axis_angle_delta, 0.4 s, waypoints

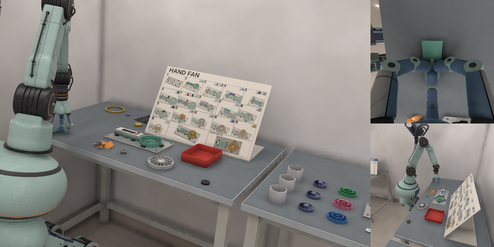R 253 174 5, 0 0 -100, 95 -30 0, 5, tips 0 -11 133, 10 6 133, -8 5 132. Base. Camera -1003 -1111 646, 84 44 -30, 49 -87 9

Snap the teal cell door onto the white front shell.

position: 0.0 0.0 1.0; rotation: -0.01 -0.98 -0.21 0.5; gripper: 0.1; thumb: 0.0 0.4 -0.2; index: -0.5 -0.4 -0.3; middle: 0.4 -0.2 -0.3
base: 0.1 0.0 0.0
